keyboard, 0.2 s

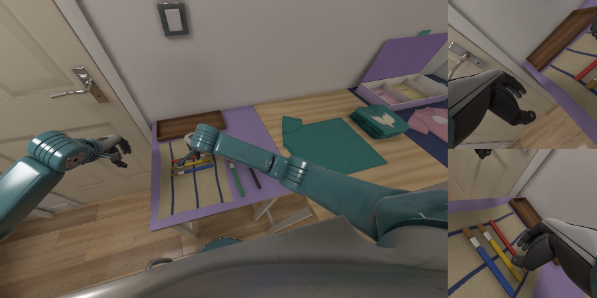R -116 510 339, 0 100 0, -51 0 86, 24, tips 15 27 124, 21 66 125, 4 66 126. L -353 456 285, 0 100 0, 21 0 -98, 44, tips 15 -18 124, 21 -77 125, 4 -77 125. Base. Camera 569, 0 82 58, 100 0 0

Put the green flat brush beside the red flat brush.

R> d28 f1 s13 q13
